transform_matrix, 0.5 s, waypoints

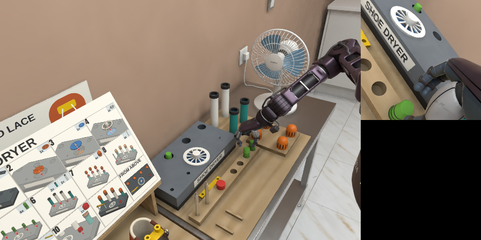R 391 -328 95, 0 0 -100, 100 -1 0, 36, tips 12 15 104, 20 63 105, 6 64 105, -8 34 55, -18 33 50. Base. Camera 322 514 794, 30 -77 -57, -95 -31 -8
matrix: 0.006 1.000 0.002 0.391 1.000 -0.006 0.003 -0.328 0.003 0.002 -1.000 0.095; gripper: 0.036; thumb: 0.012 0.015 0.104; index: 0.020 0.063 0.105; middle: 0.006 0.064 0.105; ring: -0.008 0.034 0.055; little: -0.018 0.033 0.050
base: 0.000 0.000 0.000

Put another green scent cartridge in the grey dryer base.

matrix: 0.006 1.000 0.003 0.391 1.000 -0.006 -0.005 -0.328 -0.005 0.003 -1.000 0.071; gripper: 0.030; thumb: 0.013 0.021 0.104; index: 0.020 0.061 0.105; middle: 0.006 0.062 0.105; little: -0.017 0.033 0.050
